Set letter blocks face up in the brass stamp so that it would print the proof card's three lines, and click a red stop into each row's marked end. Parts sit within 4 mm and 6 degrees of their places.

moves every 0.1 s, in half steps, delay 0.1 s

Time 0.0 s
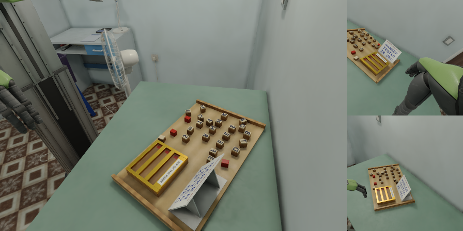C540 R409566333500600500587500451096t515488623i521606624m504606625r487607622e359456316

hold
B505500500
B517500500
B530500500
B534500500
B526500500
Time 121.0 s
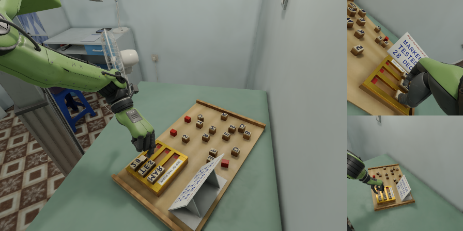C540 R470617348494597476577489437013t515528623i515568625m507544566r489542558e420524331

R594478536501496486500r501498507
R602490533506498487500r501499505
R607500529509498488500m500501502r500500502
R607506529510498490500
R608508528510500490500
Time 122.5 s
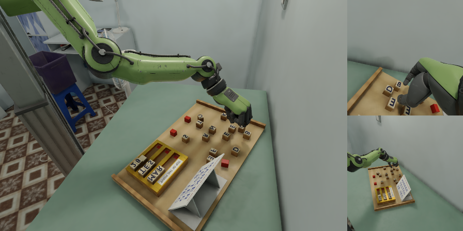C540 R547622374515599502576489436015t515526624i515568625m507544574r490540566e450556376

R502500499
hold
hold
hold
R509512511504502502500
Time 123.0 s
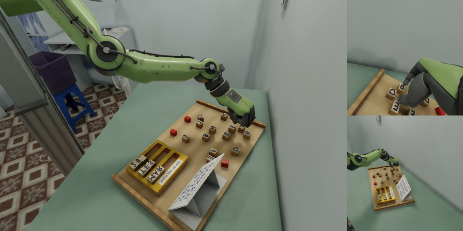C540 R548622374516599503576489436015t515526624i515568625m507544574r490540566e450556376

R516524521506502503500
R516526521506500503500
R509524511504500502500
R504520502503500501500
R500516500503500501500t500505500i500497500
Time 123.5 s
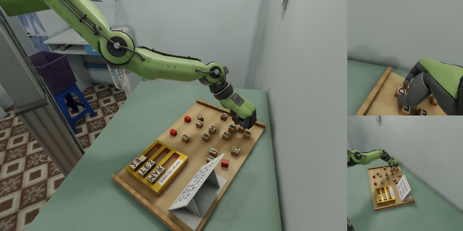C540 R551629377513599507576495435015t515526624i515568625m507544574r490540566e456555385

R498512501i500491501
R500508500t500505500
Rt500505500i500495500
Rt500502500i501497499
Rt500506498i501492497m500500499r500500499
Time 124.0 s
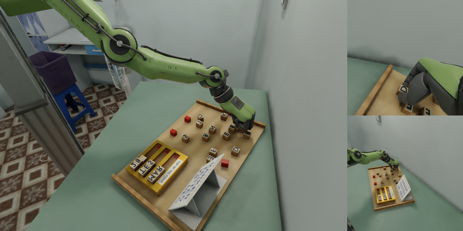C540 R551630377513599508576496435007t515531625i515561626m507544574r490540566e457555386

Rt501512496i503485495m500500497r500500497
Rt502517494i503481493
Rm500500497r500500497
R500496500t502517494m500500497r500500497
R498486501i503483494m500500497
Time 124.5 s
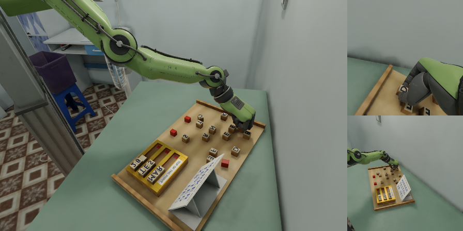C540 R551630377513599508576495435005t515531624i516559625m507544570r490540562e457555386

R497472499496500498500m500500497r500500497
R494458497494498494500
R484452493493496492500m500500497r500501497
R470458485491490489500
R458468480490484487500
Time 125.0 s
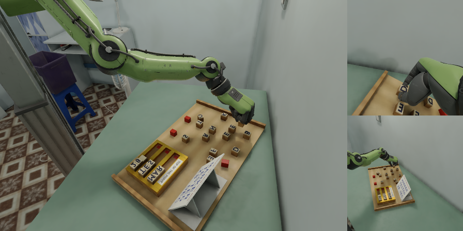C540 R547620375519598503578487439005t515532624i516559626m507544566r490541558e448556374

R450478478493480488500m500500497r500501498
R450486478496480489500
R451494480498480492500
R451500480498480497500
R450502478499480498500
